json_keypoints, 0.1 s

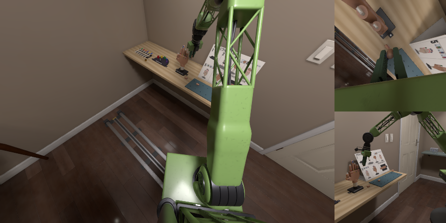R 979 109 201, 21 8 -98, 44 -90 2, 16. Base. Camera 12 203 725, 57 7 -82, 12 -99 0
{"arm": {"points": [954.8, 99.8, 318.4, 971.4, 125.0, 200.9, 987.4, 92.8, 201.8]}, "base": [0.0, 0.0, 0.000]}

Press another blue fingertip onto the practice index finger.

{"arm": {"points": [971.5, 115.5, 361.9, 991.7, 135.5, 244.9, 1002.5, 118.7, 245.6]}, "base": [0.1, 0.0, 0.000]}
